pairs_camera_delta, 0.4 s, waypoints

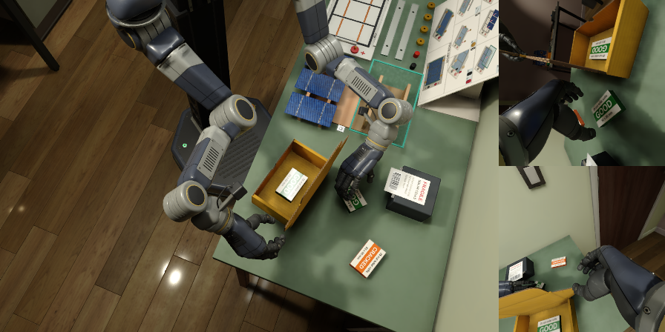R 58 145 923, 61 -9 79, 40 89 -21, 28, tips 15 25 124, 21 68 126, 4 68 125, -12 69 122, -28 71 109. L 299 55 1145, 20 75 63, 91 -38 16, 74, tips 15 -3 125, 21 -92 126, 4 -92 125, -12 -92 122, -28 -93 108. Base. Camera 1967, -1 -38 -93

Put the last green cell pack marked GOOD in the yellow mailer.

R: position x=+0 y=+0 z=+0 grip=-1 thumb thumb_x=+0 thumb_y=+0 thumb_z=+0 index index_x=+0 index_y=-1 index_z=+0 middle middle_x=+0 middle_y=+0 middle_z=+0 ring ring_x=+0 ring_y=+0 ring_z=+0 little little_x=+0 little_y=+0 little_z=+0 | L: position x=+0 y=+29 z=+61 rotation rx=-0.6 ry=-0.5 rz=+0.1 grip=+1 thumb thumb_x=+0 thumb_y=+0 thumb_z=+0 index index_x=+0 index_y=+0 index_z=+0 middle middle_x=+0 middle_y=+0 middle_z=+0 ring ring_x=+0 ring_y=+0 ring_z=+0 little little_x=+0 little_y=+0 little_z=+0 | base forward=+0 left=+0 turn_left=+0.0
